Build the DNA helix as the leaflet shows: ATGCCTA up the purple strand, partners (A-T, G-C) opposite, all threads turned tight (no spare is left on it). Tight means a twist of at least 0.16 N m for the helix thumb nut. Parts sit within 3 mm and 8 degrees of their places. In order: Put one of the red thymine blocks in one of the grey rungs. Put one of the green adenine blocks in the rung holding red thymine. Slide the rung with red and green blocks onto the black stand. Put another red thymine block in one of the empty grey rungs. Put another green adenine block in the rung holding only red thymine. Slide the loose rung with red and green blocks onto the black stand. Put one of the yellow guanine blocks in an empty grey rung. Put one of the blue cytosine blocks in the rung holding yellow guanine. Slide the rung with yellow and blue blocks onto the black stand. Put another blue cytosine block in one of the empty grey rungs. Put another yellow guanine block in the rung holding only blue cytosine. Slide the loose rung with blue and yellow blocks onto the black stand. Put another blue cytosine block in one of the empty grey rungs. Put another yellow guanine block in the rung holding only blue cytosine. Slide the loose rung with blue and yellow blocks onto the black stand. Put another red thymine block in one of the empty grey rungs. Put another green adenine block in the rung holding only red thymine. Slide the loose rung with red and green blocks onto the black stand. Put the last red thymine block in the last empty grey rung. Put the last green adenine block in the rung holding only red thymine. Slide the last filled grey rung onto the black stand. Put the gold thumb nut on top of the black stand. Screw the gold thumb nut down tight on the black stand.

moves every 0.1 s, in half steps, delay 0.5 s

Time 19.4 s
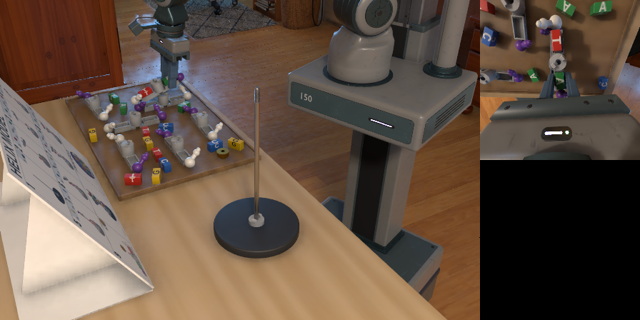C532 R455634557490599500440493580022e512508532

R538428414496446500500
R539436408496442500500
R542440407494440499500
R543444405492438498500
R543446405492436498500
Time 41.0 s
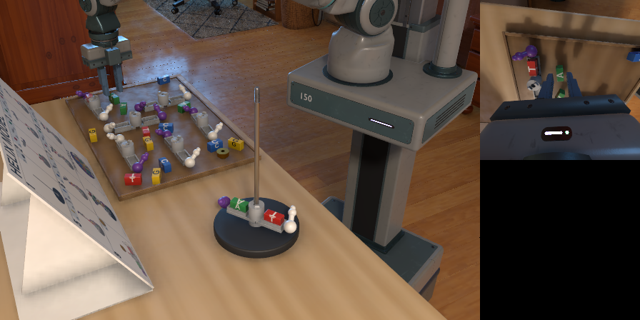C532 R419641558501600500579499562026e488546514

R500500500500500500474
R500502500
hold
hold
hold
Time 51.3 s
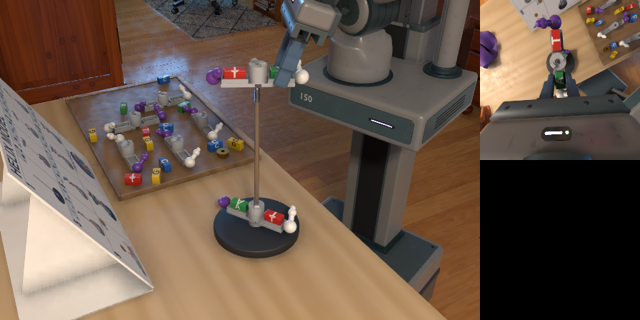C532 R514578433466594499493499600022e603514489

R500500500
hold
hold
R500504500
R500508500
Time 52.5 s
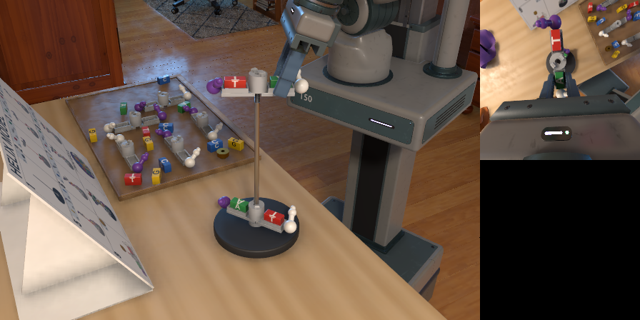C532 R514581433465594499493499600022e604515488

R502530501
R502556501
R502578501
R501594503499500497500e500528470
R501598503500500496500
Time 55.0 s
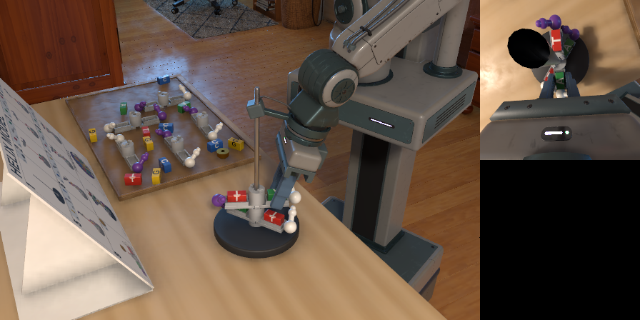C532 R514633434468595499493499600023e600532472

R500476500
R504452505500500500493
R525432522e532466542
R541428542
R519446573501508498500
R476474598502522496500
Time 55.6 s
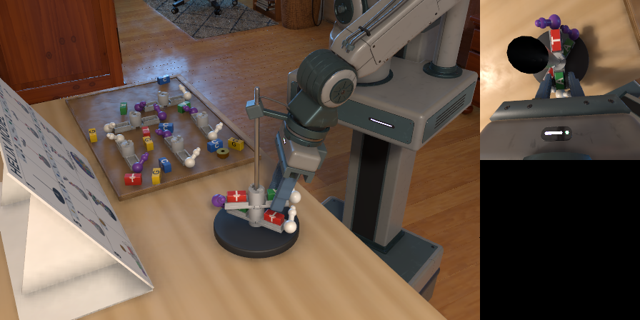C532 R514633434468595499493498600033e599532472

R438500598500544491500
R417512585498564487500e436516453
R405520566497578485500
R402522550495582484500
R399524538491584486500
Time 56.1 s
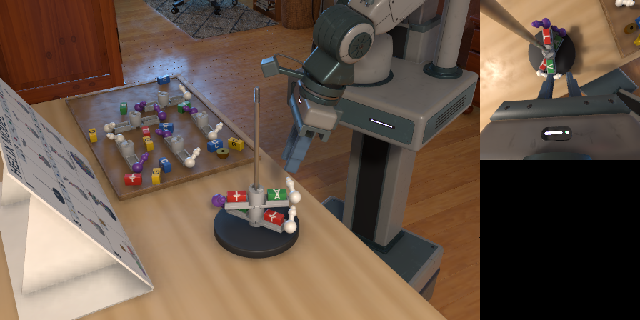C532 R519617443469595500495499600026e606522483

R396526527489584487500e380552449
R394530517487584491500e376556460
R391532511486582493500e376554474
R392534505485574494500e379554485
R397538503486564497500e390552495
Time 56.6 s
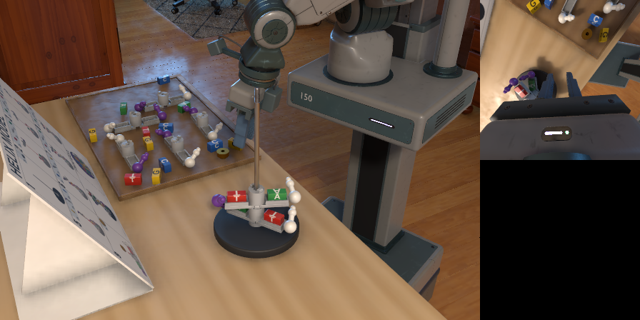C532 R498620464483598511551499586026e587525472

R424536503491542500500e420540501
R453526503495520502500e453526503
R479514501
hold
hold
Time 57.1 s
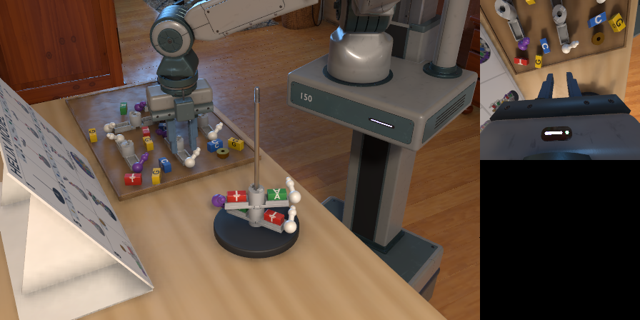C532 R470629469499600506597499526026e554540463

hold
R500500500500500500500
hold
hold
R500516500
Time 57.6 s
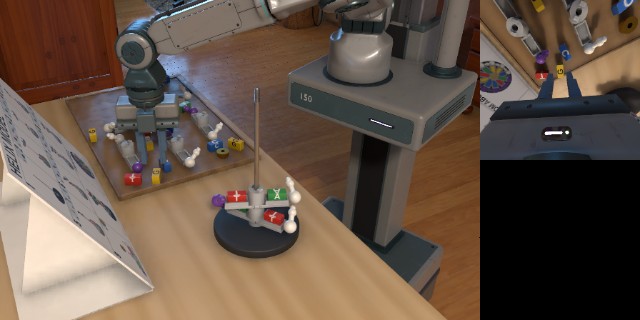C532 R458635470500600501600500506026e542546463

R500532500
R500538500
R500532500
R502522501
R502512501
R500506500
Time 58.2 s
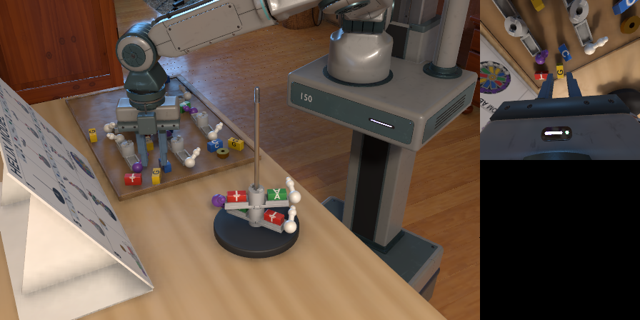C532 R458637469500600501600500506026e542547463

hold
hold
R500498500500500500474
hold
R500500500
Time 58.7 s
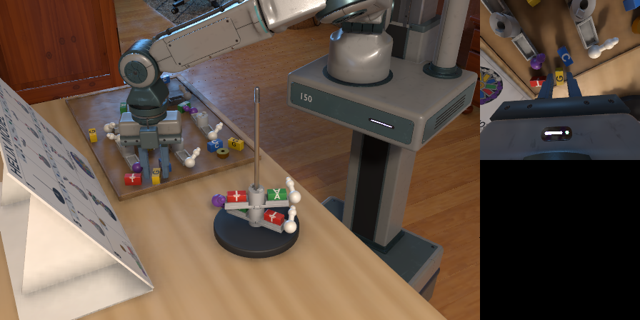C532 R458644469500600501600500506026e540550462

hold
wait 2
R500482504
R502462513500498500500e509480505
R505446539500486500500e508466511
R508444567500472500500
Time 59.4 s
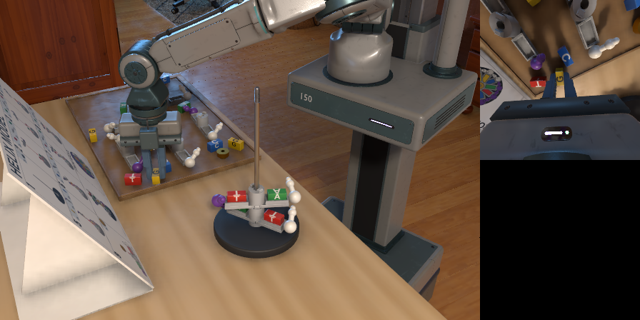C532 R458644469500600501600500506014e540550462

R508454588500464500500
R511468596501462498500
R511488596501464498500
R511504591500466500500e478474525
R507516569502476501500e479492514
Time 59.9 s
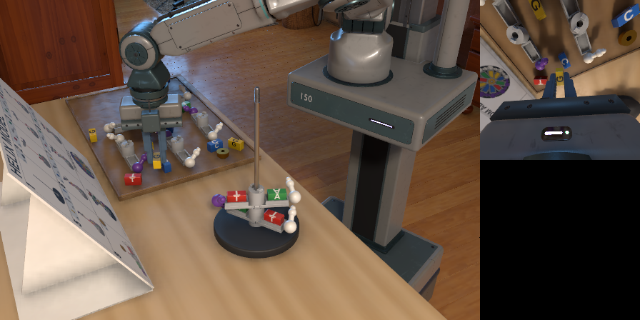C532 R459635475500600501599500513014e541546463

R504518540502488501500
R502512517
hold
R500500500
hold
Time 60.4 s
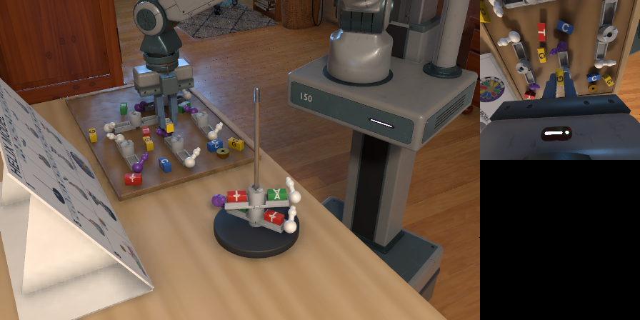C532 R462631500500600501590500544014e538533472

hold
R500520500
R498540499500498500500
R498542499
R500530500
R500520500
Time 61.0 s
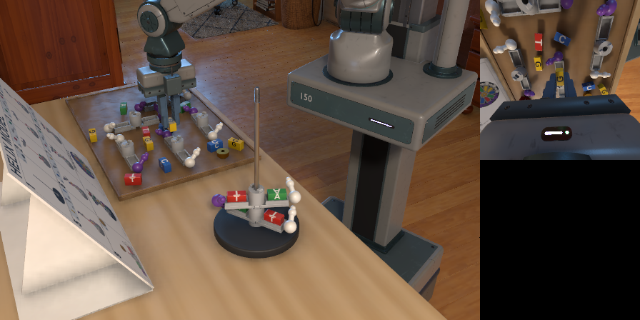C532 R462633503500600501588500547014e536533473

R500512500
R500506500
hold
hold
R500500500501500498512
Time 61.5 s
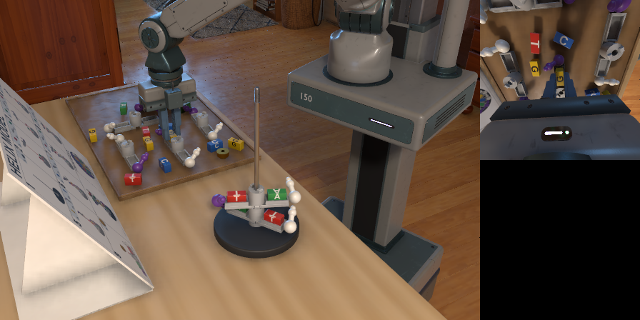C532 R462641503500600501588499548014e533536472

hold
hold
hold
hold
hold
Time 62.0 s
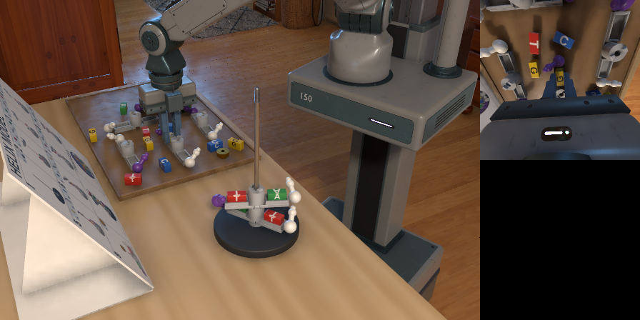C532 R462642503500600501588499548014e532537472

R503480499500502500500
R509462500500508500497e521484499
R524456497500538500500e536486492
R537464494500570500500e549494485
R545476492500584500500e551502479
R545488492500586500500e548510478
R545496492500588500500e545514478
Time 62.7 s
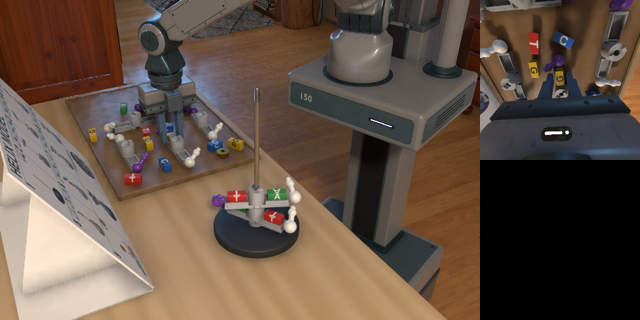C532 R462641503501600502588499547026e533537472

R544502494500588500500e545518478
R546506494500586500500e545520478
R546510494500580500500e544522480
R539510493500558500500
R530508495500536500500
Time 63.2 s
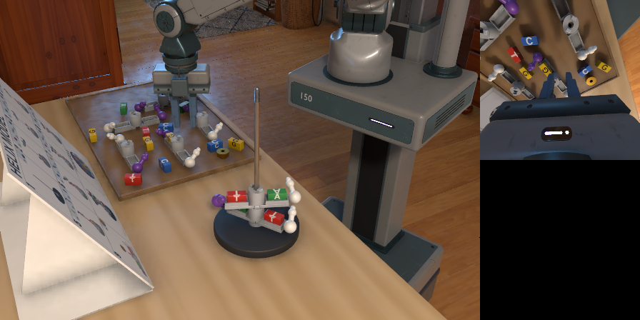C532 R472632501500600501600500490023e545535468

R514504498500518500500
hold
hold
hold
hold
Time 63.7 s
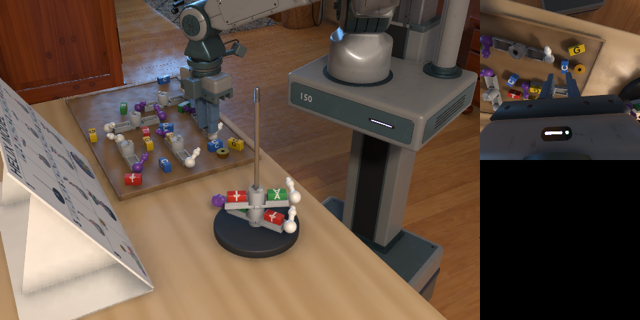C532 R483634499500600501568501427023e557540463

R502518501
R502536501501498498500
R502538501
R500532500e489522492
R499522502e493518492
R500514500
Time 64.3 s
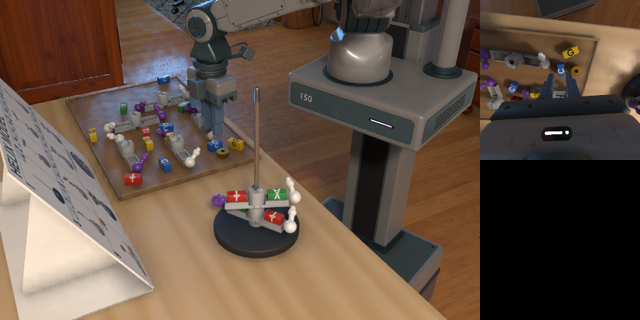C532 R485634499500600501562501421023e559540462

R500506500
hold
hold
R500500500500500500477
hold
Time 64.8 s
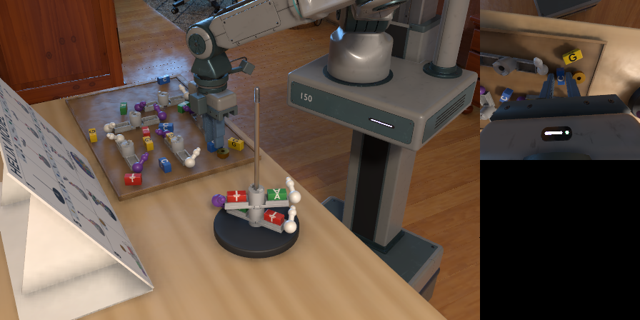C532 R486643499501600502562501422023e556545460

hold
hold
hold
hold
R498480499
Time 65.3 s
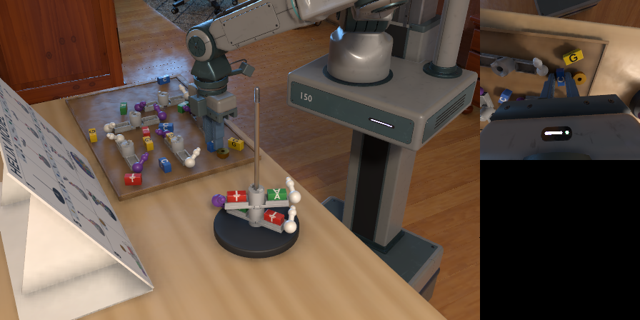C532 R486644499500600502563501422014e555546460

R496462495500492500500
R489454492501462498500
R482458486501430498500e498468517
R475468483500416500500e493472517
R472478481500414500500e487474516
R470486480500414500500e480476517
R469492477500414500500e478480516
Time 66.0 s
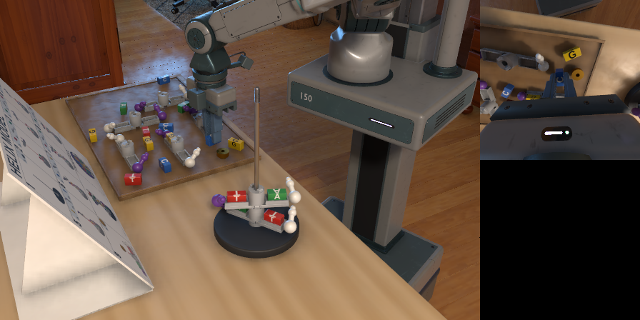C532 R485638499500600502567501426014e556543461

R468498474500416500500e475486514
R467504476499422502500e474492511
R470508480499442502500
R479508484498462499500
R489504492500482500500
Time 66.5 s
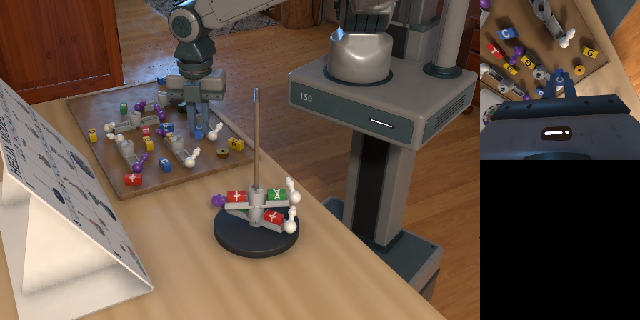C532 R478632494500600502600500494014e554535465

hold
R500500500500500500500
R500500500
hold
hold
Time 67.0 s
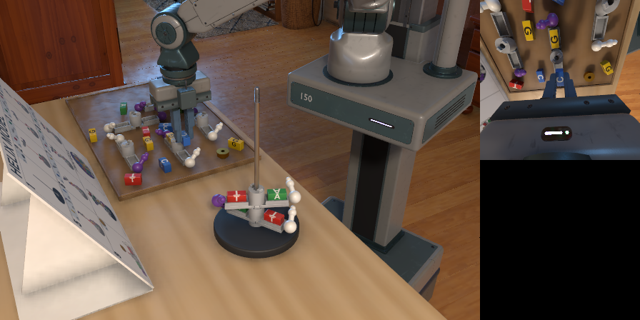C532 R470633488500600502588499547014e548533468

R500518500
R499538502500502500500
R499540502
R500530500
R500520500
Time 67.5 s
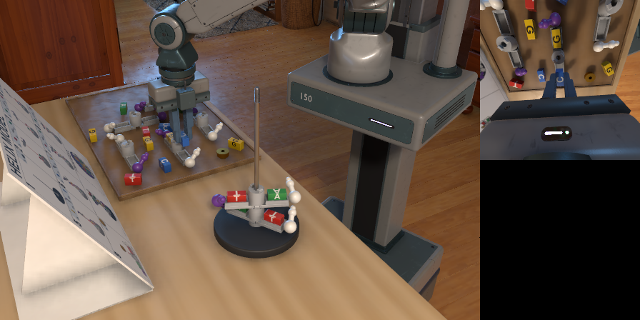C532 R470633488500600502588499548014e547534468

R500512500
R500506500
hold
hold
R500500500500500500512
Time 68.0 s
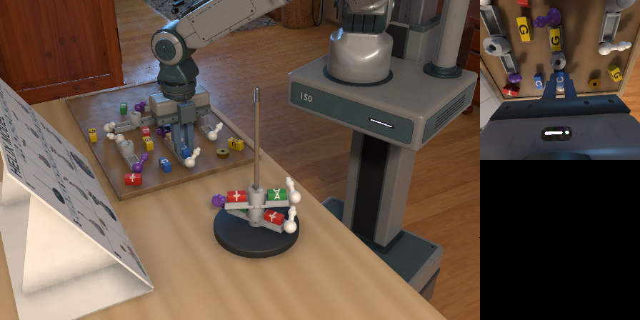C532 R470641488500600502588499547014e545537467

hold
hold
hold
hold
hold
